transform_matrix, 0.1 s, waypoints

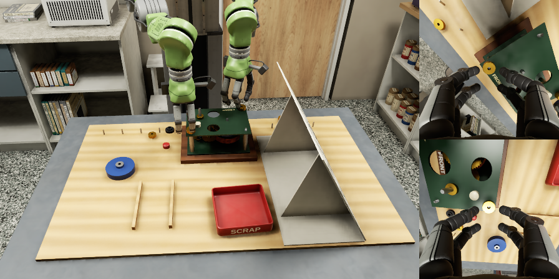R 602 -84 135, -1 0 -100, 100 2 -1, 35, tips 18 -25 146, 18 26 146, -18 25 146, -18 -24 146. L 498 90 135, 0 0 -100, 76 -65 0, 34, tips 18 25 146, 18 -25 146, -18 -24 146, -18 24 146. Base. Camera 1405 -113 698, -78 10 -61, 14 99 -2
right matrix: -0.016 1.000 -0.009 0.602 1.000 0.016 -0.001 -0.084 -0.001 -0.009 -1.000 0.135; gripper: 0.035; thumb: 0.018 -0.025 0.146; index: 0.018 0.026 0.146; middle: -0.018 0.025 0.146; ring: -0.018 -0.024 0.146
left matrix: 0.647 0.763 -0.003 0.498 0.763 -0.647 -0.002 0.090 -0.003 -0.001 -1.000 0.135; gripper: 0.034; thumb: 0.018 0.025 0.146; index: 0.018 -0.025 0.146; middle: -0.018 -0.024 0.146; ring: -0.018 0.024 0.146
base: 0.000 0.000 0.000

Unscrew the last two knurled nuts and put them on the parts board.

right matrix: -0.015 1.000 -0.007 0.603 1.000 0.015 -0.001 -0.085 -0.001 -0.007 -1.000 0.120; gripper: 0.030; thumb: 0.018 -0.024 0.146; index: 0.018 0.024 0.146; middle: -0.018 0.023 0.146; ring: -0.018 -0.023 0.146
left matrix: 0.640 0.768 -0.007 0.498 0.768 -0.640 0.001 0.090 -0.004 -0.006 -1.000 0.121; gripper: 0.027; thumb: 0.018 0.024 0.146; index: 0.018 -0.023 0.146; middle: -0.018 -0.023 0.146; ring: -0.018 0.023 0.146
